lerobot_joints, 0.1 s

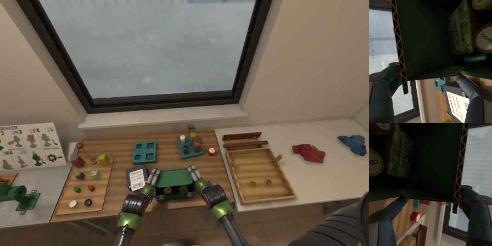R joints -17 -21 111 -1 -60 -8, 482 -84 160, 86 36 -35, 29 22 93, 80, tips 0 -49 146, 12 48 147, -12 47 147. L joints -14 -22 111 0 -60 -11, 482 102 159, 87 -35 -35, -29 22 -93, 80, tips 0 49 145, 12 -49 147, -12 -48 147. Torso joints 816. Base. Camera 110 -8 971, 67 -7 -74, -10 -99 0
{"right_j1.pos": -17.3, "right_j2.pos": -21.4, "right_j3.pos": 110.9, "right_j4.pos": -0.8, "right_j5.pos": -59.7, "right_j6.pos": -8.2, "right_grip.pos": 63, "right_thumb_x.pos": 0.0, "right_thumb_y.pos": -49.0, "right_thumb_z.pos": 145.6, "right_index_x.pos": 11.5, "right_index_y.pos": 48.5, "right_index_z.pos": 146.8, "right_middle_x.pos": -11.5, "right_middle_y.pos": 47.4, "right_middle_z.pos": 146.9, "left_j1.pos": -14.0, "left_j2.pos": -22.2, "left_j3.pos": 111.4, "left_j4.pos": 0.2, "left_j5.pos": -59.6, "left_j6.pos": -11.3, "left_grip.pos": 64, "left_thumb_x.pos": 0.0, "left_thumb_y.pos": 49.4, "left_thumb_z.pos": 144.9, "left_index_x.pos": 11.5, "left_index_y.pos": -48.5, "left_index_z.pos": 146.8, "left_middle_x.pos": -11.5, "left_middle_y.pos": -47.6, "left_middle_z.pos": 146.7, "t1.pos": 816.0, "forward.pos": 0.0, "left.pos": 0.0, "turn_left.pos": 0.0}

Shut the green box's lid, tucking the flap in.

{"right_j1.pos": -19.0, "right_j2.pos": -25.3, "right_j3.pos": 108.3, "right_j4.pos": -5.9, "right_j5.pos": -48.7, "right_j6.pos": -6.8, "right_grip.pos": 63, "right_thumb_x.pos": 0.0, "right_thumb_y.pos": -49.9, "right_thumb_z.pos": 144.8, "right_index_x.pos": 11.5, "right_index_y.pos": 47.7, "right_index_z.pos": 146.9, "right_middle_x.pos": -11.5, "right_middle_y.pos": 47.7, "right_middle_z.pos": 146.9, "left_j1.pos": -15.4, "left_j2.pos": -26.1, "left_j3.pos": 108.9, "left_j4.pos": -4.0, "left_j5.pos": -48.2, "left_j6.pos": -10.6, "left_grip.pos": 63, "left_thumb_x.pos": 0.0, "left_thumb_y.pos": 49.8, "left_thumb_z.pos": 144.8, "left_index_x.pos": 11.5, "left_index_y.pos": -47.6, "left_index_z.pos": 146.8, "left_middle_x.pos": -11.5, "left_middle_y.pos": -47.1, "left_middle_z.pos": 146.7, "t1.pos": 816.0, "forward.pos": -0.1, "left.pos": -0.1, "turn_left.pos": 0.0}
